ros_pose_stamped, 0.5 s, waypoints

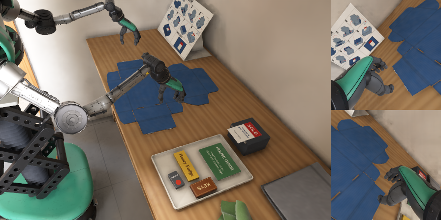R 617 -225 873, -12 -1 -99, 99 8 -12, 56, tips 15 13 124, 21 83 126, 4 85 125, -12 85 122, -27 87 110. L 603 279 878, -11 2 -99, -97 20 11, 55, tips 15 -15 124, 21 -84 126, 4 -86 125, -12 -85 122, -27 -87 110. Base. Camera 253 -933 1573, 32 65 -69, 91 -40 5
right_pose: {position: {x: 0.6169, y: -0.2246, z: 0.8731}, orientation: {x: -0.676, y: -0.734, z: 0.044, w: 0.041}}
right_gripper: {position: 0.0559}
right_thumb: {thumb_x: 0.0153, thumb_y: 0.0132, thumb_z: 0.1244}
right_index: {index_x: 0.0210, index_y: 0.0835, index_z: 0.1257}
right_middle: {middle_x: 0.0040, middle_y: 0.0846, middle_z: 0.1254}
right_ring: {ring_x: -0.0124, ring_y: 0.0852, ring_z: 0.1217}
right_little: {little_x: -0.0270, little_y: 0.0870, little_z: 0.1096}
left_pose: {position: {x: 0.6032, y: 0.2789, z: 0.8782}, orientation: {x: 0.633, y: -0.772, z: -0.045, w: 0.035}}
left_gripper: {position: 0.0552}
left_thumb: {thumb_x: 0.0154, thumb_y: -0.0146, thumb_z: 0.1244}
left_index: {index_x: 0.0210, index_y: -0.0840, index_z: 0.1256}
left_middle: {middle_x: 0.0041, middle_y: -0.0855, middle_z: 0.1253}
left_ring: {ring_x: -0.0124, ring_y: -0.0853, ring_z: 0.1216}
left_little: {little_x: -0.0271, little_y: -0.0872, little_z: 0.1095}
base: {forward: 0.0000, left: 0.0000, turn_left: 0.000}

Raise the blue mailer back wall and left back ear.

right_pose: {position: {x: 0.6257, y: -0.2580, z: 0.8177}, orientation: {x: -0.671, y: -0.738, z: 0.049, w: 0.046}}
right_gripper: {position: 0.0601}
right_thumb: {thumb_x: 0.0152, thumb_y: 0.0095, thumb_z: 0.1244}
right_index: {index_x: 0.0210, index_y: 0.0839, index_z: 0.1257}
right_ring: {ring_x: -0.0125, ring_y: 0.0847, ring_z: 0.1217}
left_pose: {position: {x: 0.6588, y: 0.2308, z: 0.8145}, orientation: {x: 0.608, y: -0.791, z: -0.056, w: 0.039}}
left_gripper: {position: 0.0600}
left_thumb: {thumb_x: 0.0148, thumb_y: -0.0091, thumb_z: 0.1242}
left_index: {index_x: 0.0209, index_y: -0.0843, index_z: 0.1257}
left_middle: {middle_x: 0.0041, middle_y: -0.0842, middle_z: 0.1253}
left_ring: {ring_x: -0.0124, ring_y: -0.0855, ring_z: 0.1216}
left_little: {little_x: -0.0270, little_y: -0.0870, little_z: 0.1096}
